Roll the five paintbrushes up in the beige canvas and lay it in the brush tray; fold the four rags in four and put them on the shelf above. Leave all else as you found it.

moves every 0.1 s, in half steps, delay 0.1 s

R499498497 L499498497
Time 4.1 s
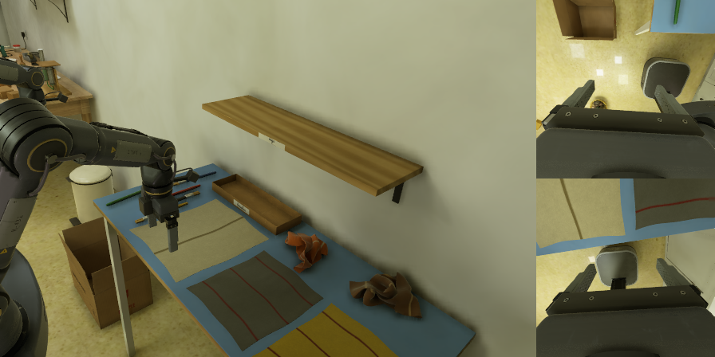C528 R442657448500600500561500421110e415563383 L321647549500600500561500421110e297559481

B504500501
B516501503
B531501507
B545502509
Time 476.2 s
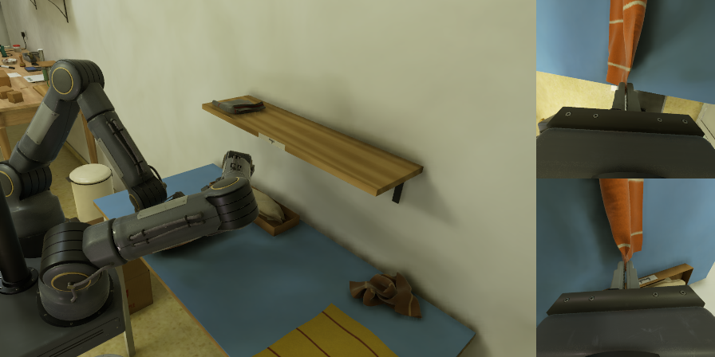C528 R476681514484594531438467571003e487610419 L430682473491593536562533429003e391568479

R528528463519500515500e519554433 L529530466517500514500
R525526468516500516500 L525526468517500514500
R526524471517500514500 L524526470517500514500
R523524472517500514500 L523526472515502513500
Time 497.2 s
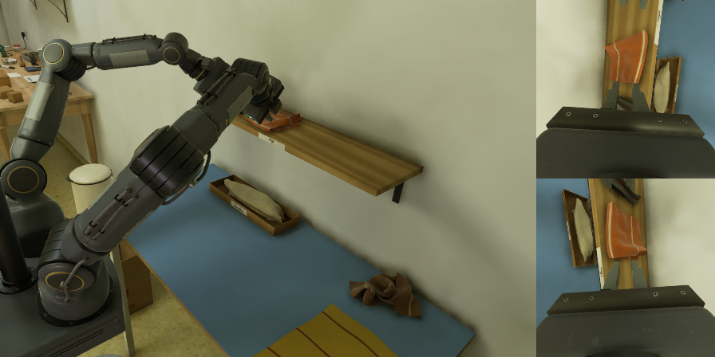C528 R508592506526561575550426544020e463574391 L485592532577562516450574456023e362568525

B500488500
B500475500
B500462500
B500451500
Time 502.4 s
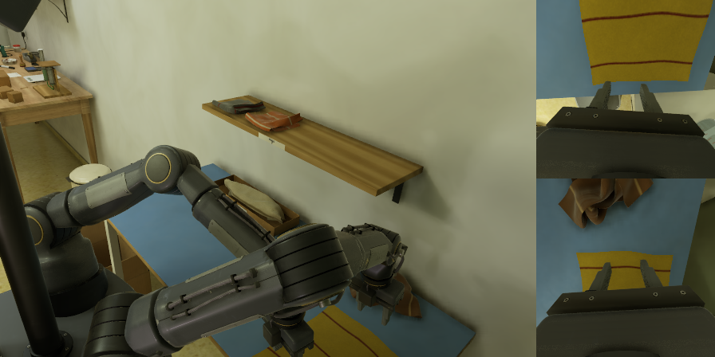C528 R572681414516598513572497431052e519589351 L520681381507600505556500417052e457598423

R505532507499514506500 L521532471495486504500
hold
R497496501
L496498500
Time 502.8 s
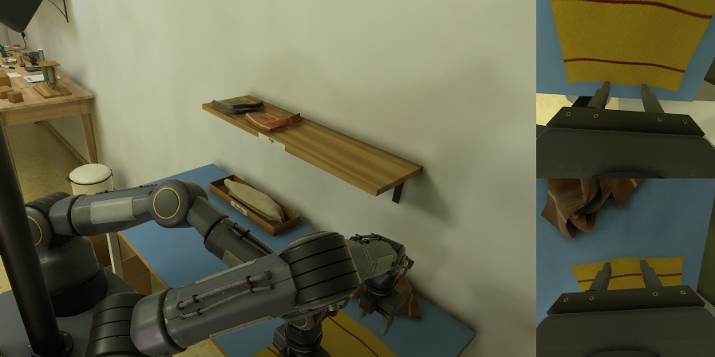C528 R574688416512599510564500423052e522594355 L525688374502600502564500424055e461609416

hold
hold
R497518501 L497518501
R497536501 L497538501e511528501
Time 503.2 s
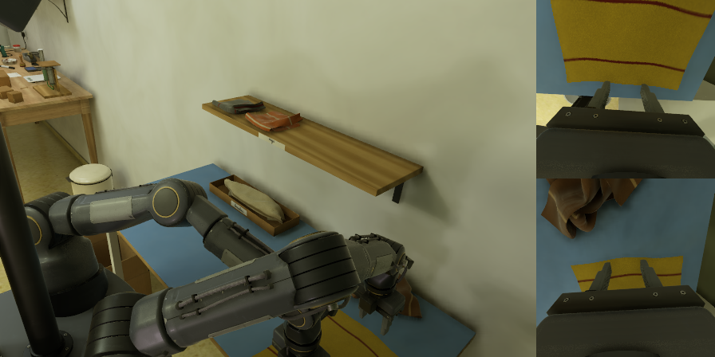C528 R574688415512599511564500423052e522594355 L525688374503600502564500423055e461609416

R497540501 L497544501
R498532499 L497534501
R496522500 L497522501
R497512501498500499496 L497512501501500498493
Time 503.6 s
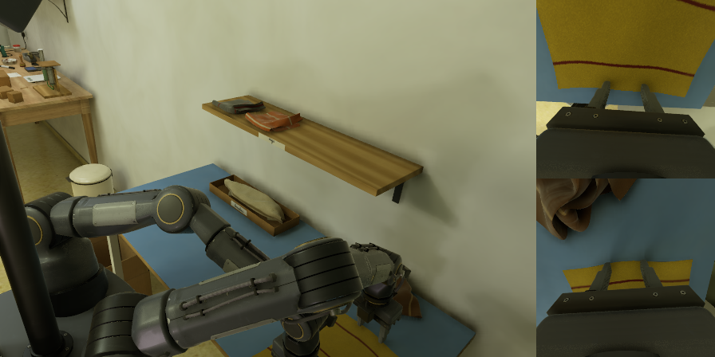C528 R574695416512599510564500423052e524598357 L525696374503600502564500423055e462614416

R497508501497500501500 L497508501
R497508498498500503490 L497508501502500497490
R497508498497500505500 L498508499503500495490
R497508498495500504490 L498508499505500496490
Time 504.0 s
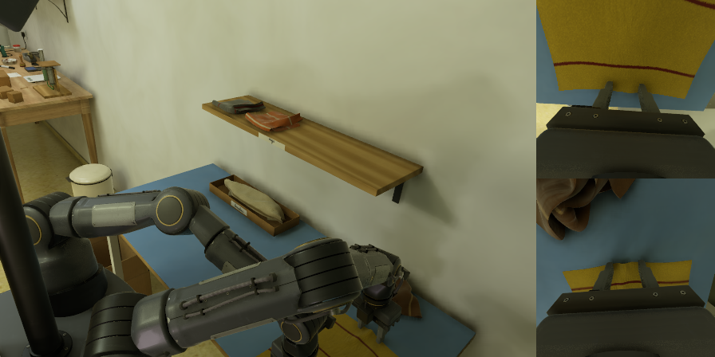C528 R574697416511599510564500423043e525599357 L525697374504600503565500424046e462614416

R497508498495500504500 L498508499505500496500
R497508498497500505496 L497508501503500495492
R497508498497500505500 L496508500503500495500
R497508501495500504493 L496508500505500496494
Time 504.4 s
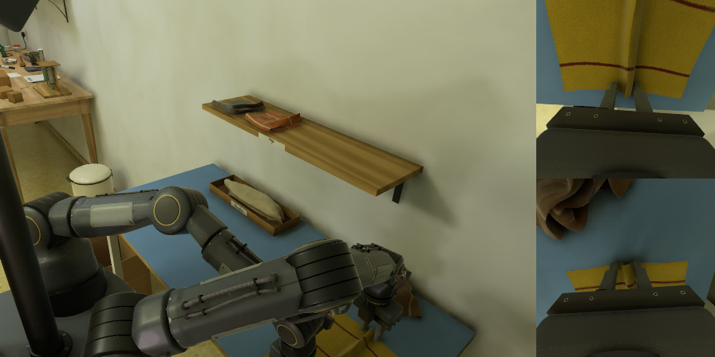C528 R574697416508599507564500423029e526600359 L525697374507600506565500424028e461613415

R496508500495500504500
R496508500495500504494 L497508501502500497494
R496508500497500505500 L497508501503502495500
R496508500497500505491 L496508500505502496491
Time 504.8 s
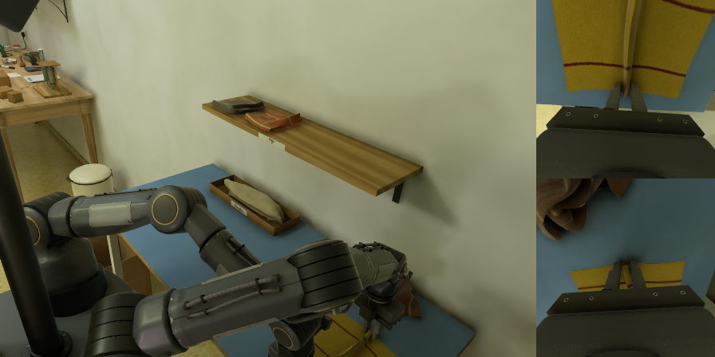C528 R574697415505600504564500423017e526602360 L525697374510599508565500424017e461611414

R496508500495500504491 L496508500505500496491
R496508500495500504495 L496508500505500496495
R496508500497500505495 L496508500505500496500
R496508500497500505500
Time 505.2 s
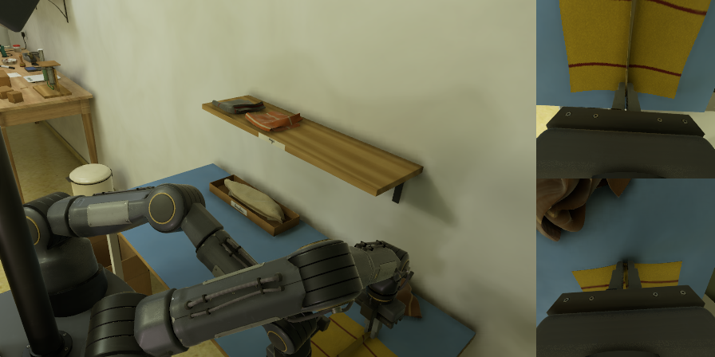C528 R574697415502600501564500423008e527603362 L525697374513599511564500423003e460610413

L496508500501500498500
hold
hold
R489496508498498492500 L490496506494500494500
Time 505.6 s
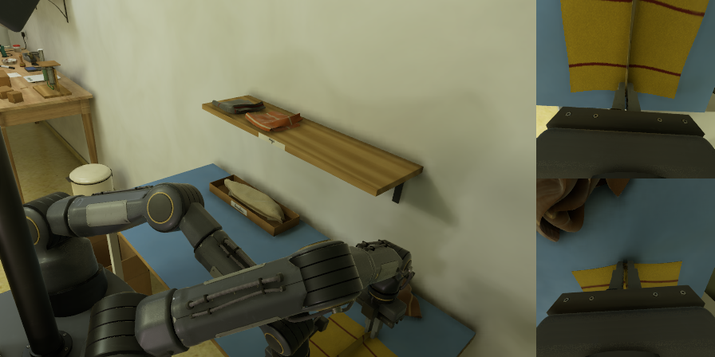C528 R574697415500600500564500423006e527604363 L525697374515598512564499423003e460609412

R480484516494496483500e486470508 L483486509487498490500
R475472520492496477500 L477474512484498488500
R476464519492496477500 L476466510484498488500
R478462515492496477500 L476462510484498488500
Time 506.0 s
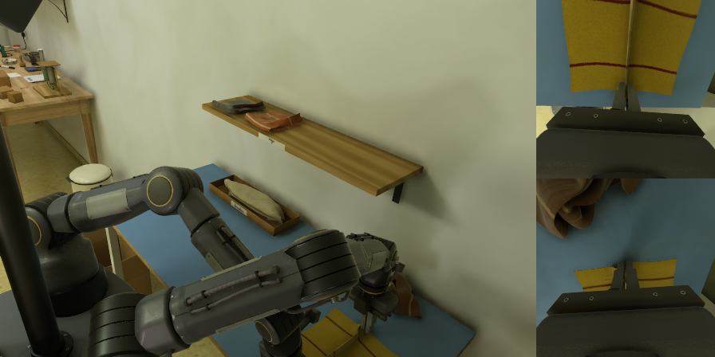C528 R571695418510599496565491425003e524599364 L523695376520598505565490424003e458601418

R478462515493498480500 L476462510485498489500
R476456514493498484500 L474458510487498490500
R474454513494498490500 L474456510491500492500
R475450511496500491500 L473452508494500494500
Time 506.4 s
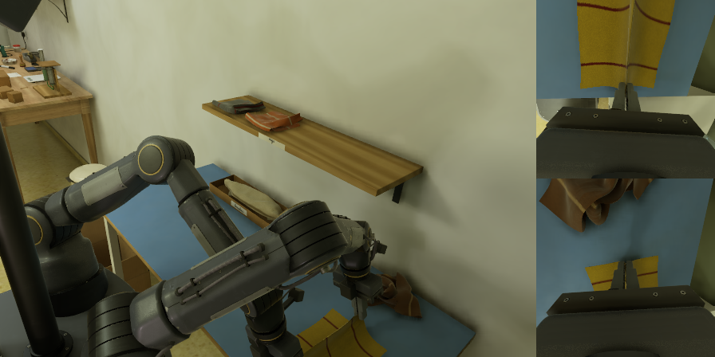C528 R567687421524597491564478427003e518589368 L518687378528596495564477427003e452589426

R474450510496500491500 L473450508493500496500e473464531
R474452510495498493500 L472454509493500496500e474466534
R475458511495498493500 L474460510494500494500e473470531
R480466512 L478466511e477476521
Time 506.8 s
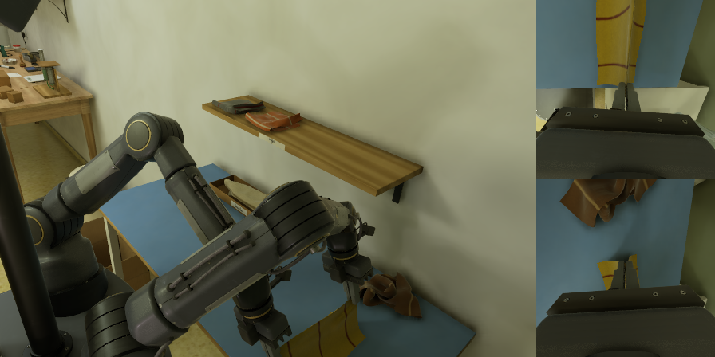C528 R561677423530595488564471428003e513582369 L513677380532594490563471428003e446580432

R481470513 L480470512e480480516
R483472514501500498500 L481472513
R483474514 L481476513
R482476515 L481478513
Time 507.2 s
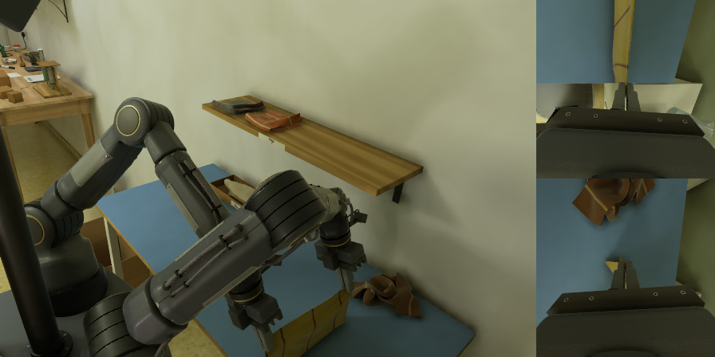C528 R558671426532594488563469429003e510579369 L509670383534594489563469429003e441575436

R482480515 L480482512
R481484517503500499500 L480484516
R479490520 L479490518
R477500524498500499500 L476500523498500499500
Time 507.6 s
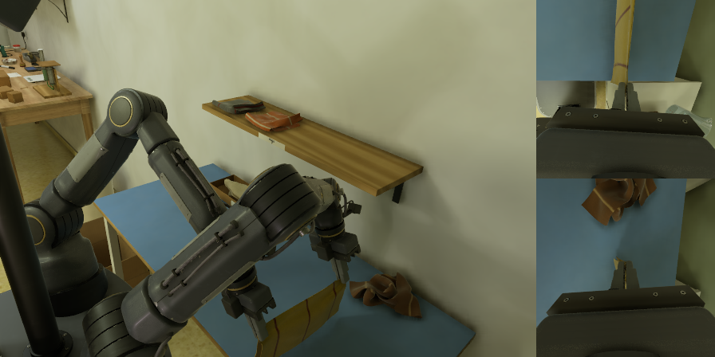C528 R555667428533594488563469429003e508577370 L506667385533594489563469429003e437572439

R474510529494500499500 L471512527497500498500
R470520533493500501500 L469520531495500497500
R465528538495502502500e510524543 L467528534495500497500
R464534539494502499500e510528547 L462532538
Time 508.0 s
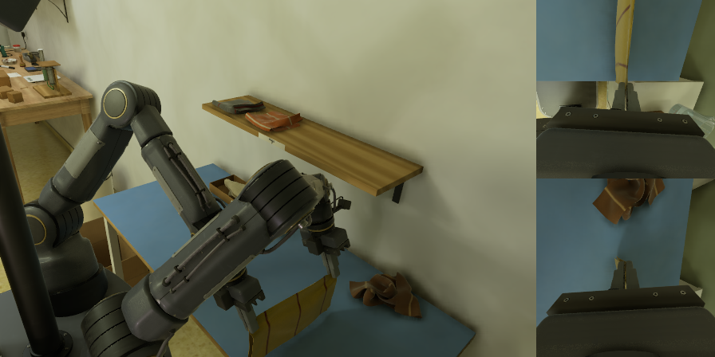C528 R549668434533593485563467429003e508579376 L500668391535593487563467429003e433569443

R464534539494502499500 L462534538497500496500
R463534541492502498500 L462532538494500494500
R464532539491500495500 L462534538492500493500
R462534543490500494500 L460536542491500492500
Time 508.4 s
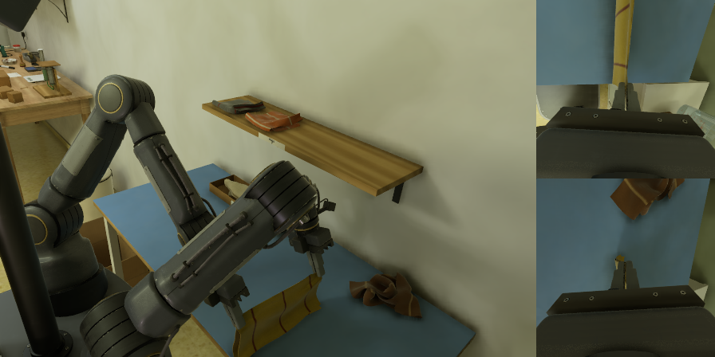C528 R542676442533592480561463430003e509584387 L493676399537591484562463430003e429567445

R461534540490502494500 L461536540492502493500
R461536540491502495500 L461536540492500493500
R465534538490500494500 L463534537491500492500
R467530534489500491500 L464532532490500490500
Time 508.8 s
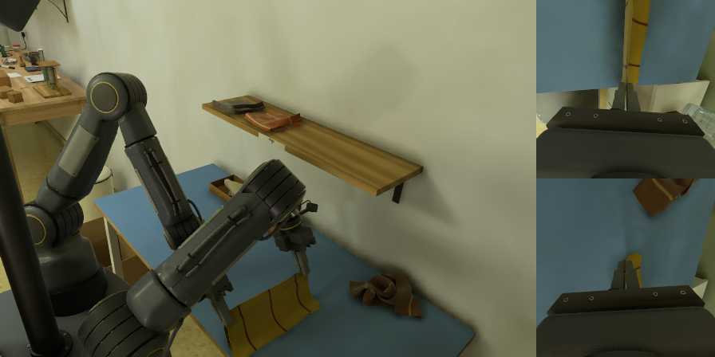C528 R534683451536589473559456433003e506591400 L486684408542588479559456433003e426565442

R470526533488500489500 L468528532488500489500e515510428
R473524531487500486500 L472524530486500488500
R473524531487498486500 L473524528486500488500
R474522529486500488500 L474524529487500486500
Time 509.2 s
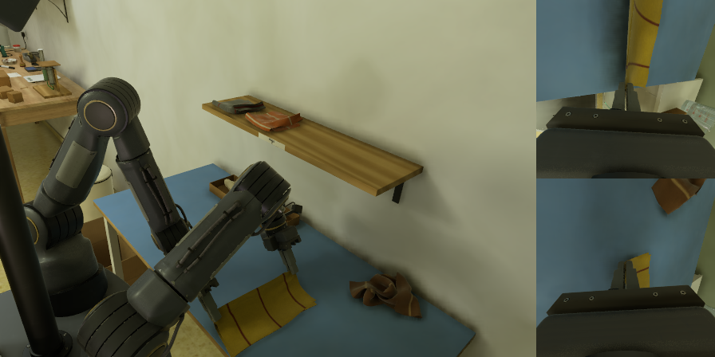C528 R528690458542583465555445437003e501598413 L479690415548582471556445438003e429566429

R477518524486500488500 L476520526489500487500
R485510515 L485512515491500492500
L494504503
hold
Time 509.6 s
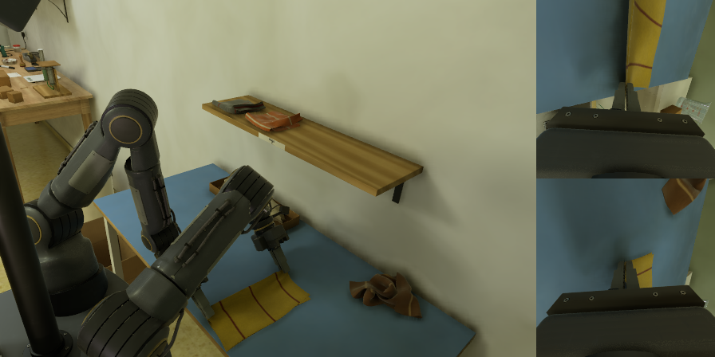C528 R523694464549576458551436443003e494606423 L475693421555575464551436443003e437572431

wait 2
R498500499500500500505 L498500499500500500510
L497498498500500500505
R500498500500500500509 L497498498500500500509
R499496502 L497496498
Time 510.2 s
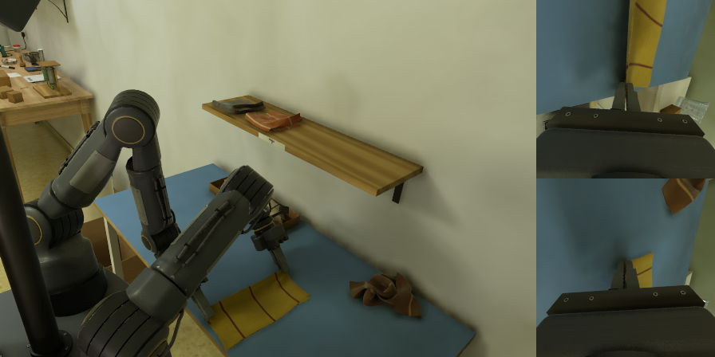C528 R523694464548577458551436442003e494606423 L475694421555575464551436443003e437572432

R496494503501500498512 L496496500501500498512
R495494502 L496494503
R495492502 L494492503500500500513
R486484508e499502502 L487484507e484486507
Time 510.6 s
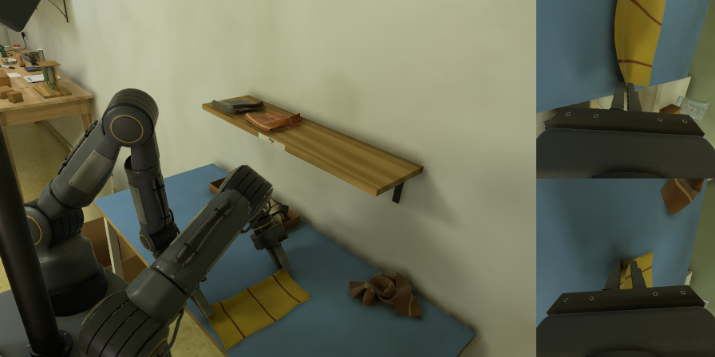C528 R523693464549576458550436442017e494606423 L474693421555575464550435443005e436571432

R480474516500500500503 L481476510500500500515e473478512
R478468515 L476468514e460472521
R479466513499496502504 L477466517502502501504
R487468502501484507500 L484470516507514499500
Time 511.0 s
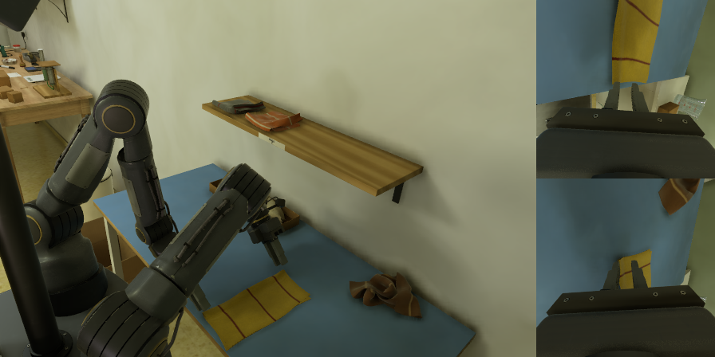C528 R520689467549576458550436442020e492605423 L471688423555575464551435443020e431567434

R498474487504472514504 L495476513514526496504
R507476474506466517500 L503480515516532495500
R511478465506466517504 L508480518518534496504e470488520
R513480457506466517500 L514482524517534498500e477490512
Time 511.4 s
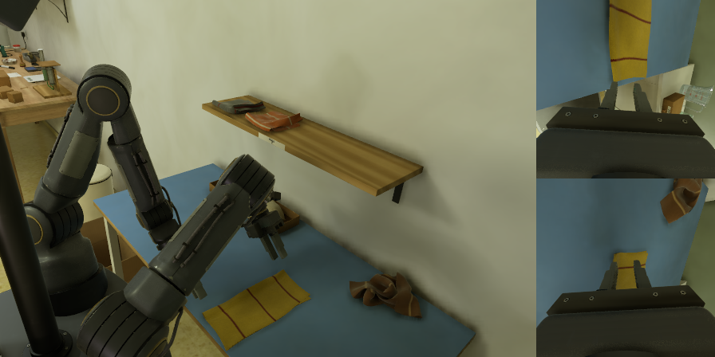C528 R519683466549580466562440449028e495596416 L469683426552577462542439433028e422562441

R513480452505466516504 L518482526517532498504e487494507
R516482447505466516500 L519484527518532496500
R517484445505466519504 L521486528518534496504
R516486447505464519500 L521488528518534496500
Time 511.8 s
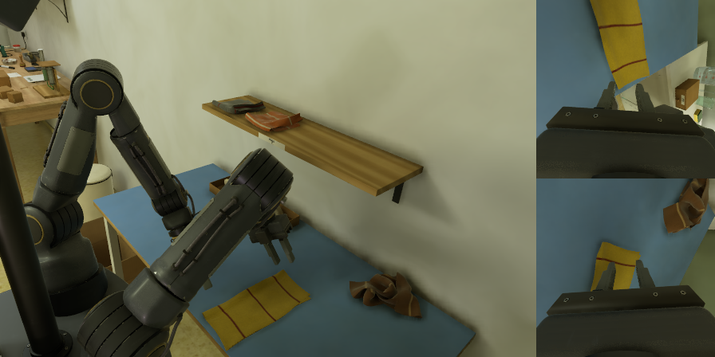C528 R522679456545588483582452468036e502585400 L473679432543581460520449416036e418560442

R512488450505466516504 L522490526518534496504
R508492454505466516500 L521494523518534496500
R505494459505466516500 L519496520517532498500
R501496462505466516500 L518498517517530498500
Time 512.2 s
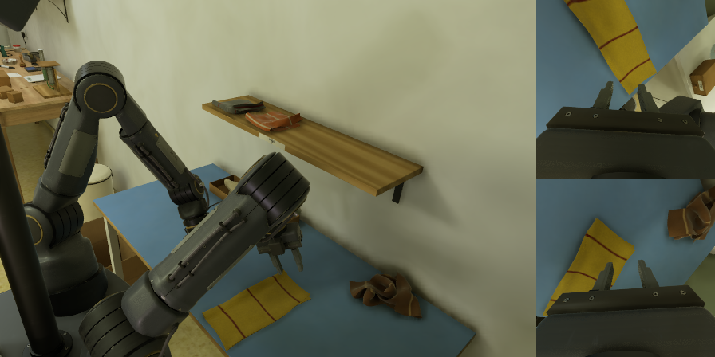C528 R525677445536593497593464489044e506579381 L478677438535585461496460408044e420561440

R497498464505468516504 L517498514515528497504
R495502468505470516500e514502439 L517500514515528497500
R494504469506472515500e513506443 L517502514514528496500
R494504469506472515500 L517504514514528496500
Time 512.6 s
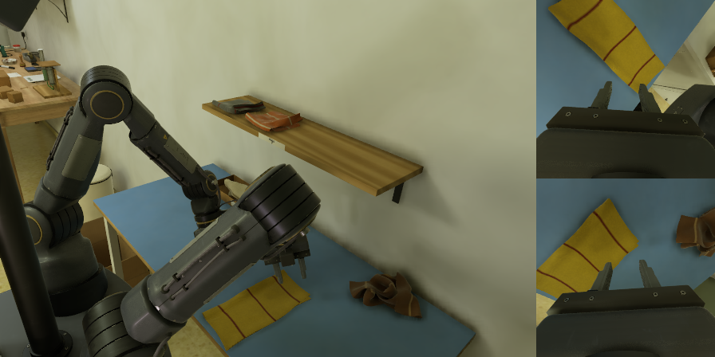C528 R525677438523597508596476511048e509577367 L482677442528589465475471407048e424563438

R491504467503470515505 L515506513515528497505
R490506469504470514500 L516506512515528497500
R490508469506470515500 L519508511515528497500
R489512471506470515500 L519510511514528496500
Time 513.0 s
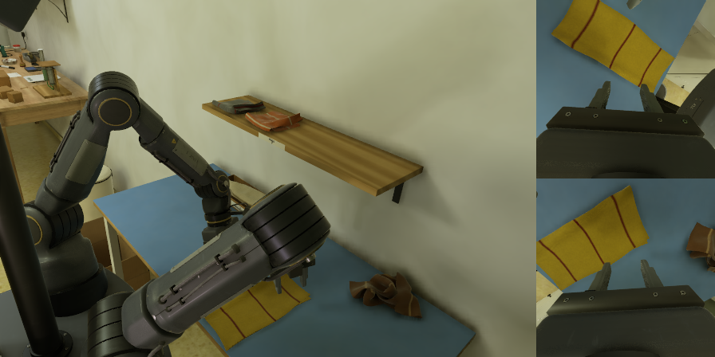C528 R524678431511598515594485531053e510578356 L486679444523592469456482412053e428565436

R487514470503470515504 L517512510515528497504
R483516472503468515500 L517512510515528497500
R482516474506470515500 L517514507514528496503
R481518473506470515500 L518518505514528496500
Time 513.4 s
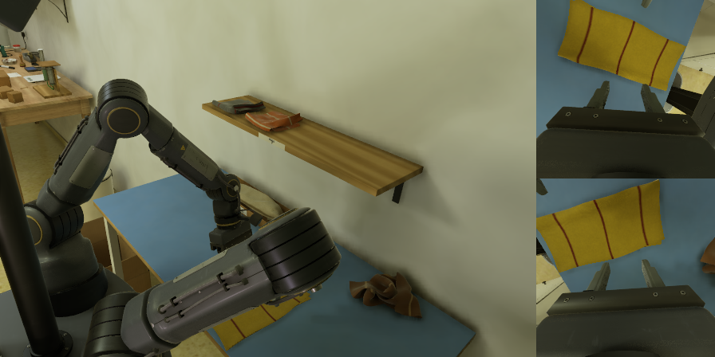C528 R521681425496598519586494551057e513582348 L490681447519595475438492422057e432569435

R481518476504472514500 L518518505514526496500
R487512486502482508500 L511510504511516497500
R494504494501494503503
R496498500 L496498500500500500500
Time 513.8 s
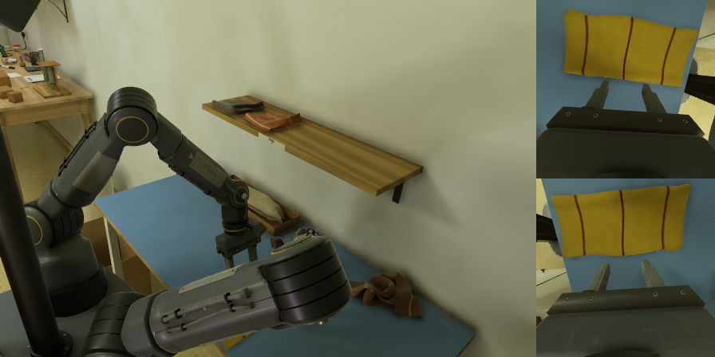C528 R519685420483597520575500566057e516588342 L494685448517597480425500434060e436572433

hold
hold
hold
hold
R485524510498502499500 L508524491500502500500
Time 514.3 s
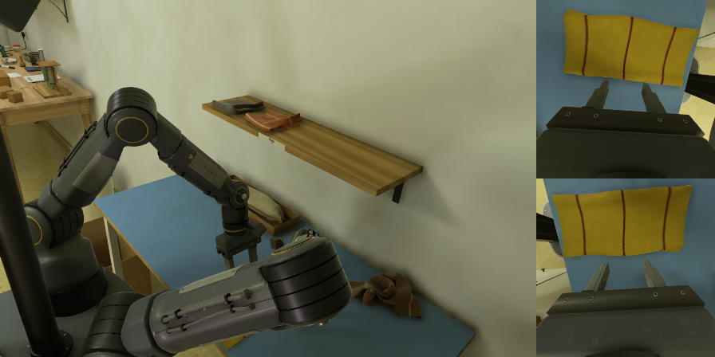C528 R518685420483597520575500566060e516588342 L494685448517597481425500434060e436572433

R476548519498504499500 L515548481500504500500
R474552522498504499500 L518554480502504501500
R479540518498504499500e518522529 L514542483503504499500
R482528511499504497500 L507528488503506499500
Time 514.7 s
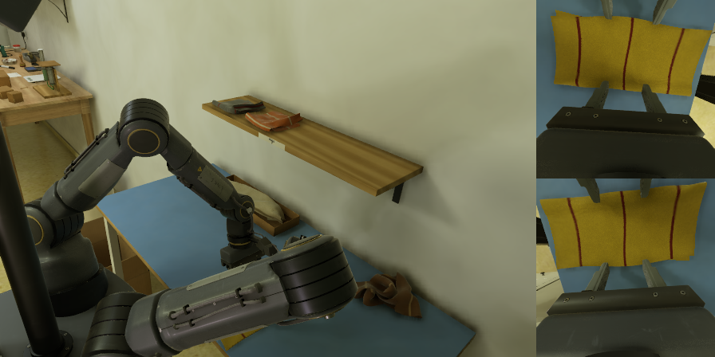C528 R515694424484597519577500564060e520591348 L497694444516597481423500436060e442577432

R487518507501504498496 L504518493500504500496
L502506497498502499500
R496504503502502501490 L498504499497502498490
R499504502503502504500 L498504499497500498500e500500521
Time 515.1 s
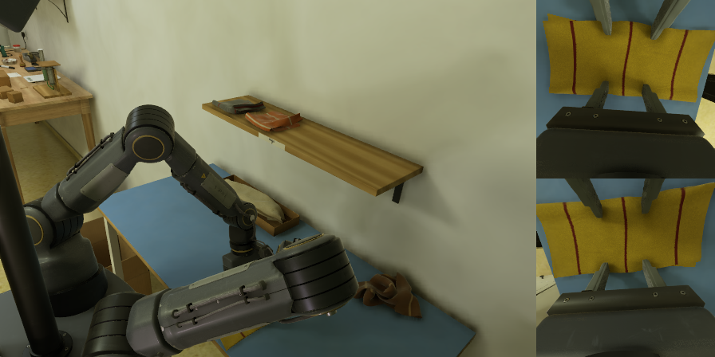C528 R513697425485597519578500563060e521593351 L499697443516597480422500438060e445580432

R497504501505500503490 L497504501497500498490e500498521
R498504499503500502490 L497504501497500496490
R498504499503500502490 L497504501497500496490
R500504500503500502496 L496504500497500498500
